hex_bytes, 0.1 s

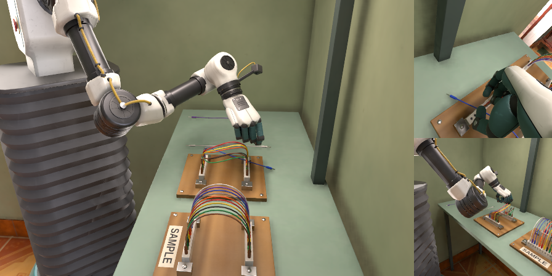R 122 431 858, 16 99 7, 39 0 -92, 8, tips 17 30 106, 18 64 108, 6 43 74, -10 40 66, -21 39 59. Base. Camera 513, 0 44 90, 100 1 0

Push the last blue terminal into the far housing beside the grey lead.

84F86E8487EE79D81DEA1800800800800800800800800800800800800800800800800800800
